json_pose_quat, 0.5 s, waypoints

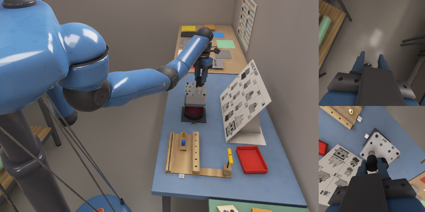R 707 -34 1073, 0 0 -100, -5 100 0, 32. L 243 522 1004, 21 39 -90, 88 -47 0, 41. Base. Camera -71 -723 1650, 48 65 -59, 79 -61 -3
{"right": {"position": [0.707, -0.034, 1.073], "rotation": [0.000, 0.025, -1.000, 0.001], "gripper": 0.032}, "left": {"position": [0.243, 0.522, 1.004], "rotation": [0.117, -0.835, -0.502, -0.193], "gripper": 0.041}, "base": [0.000, 0.000, 0.000]}

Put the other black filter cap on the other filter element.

{"right": {"position": [0.705, -0.034, 1.070], "rotation": [0.000, 0.029, -1.000, 0.001], "gripper": 0.000}}
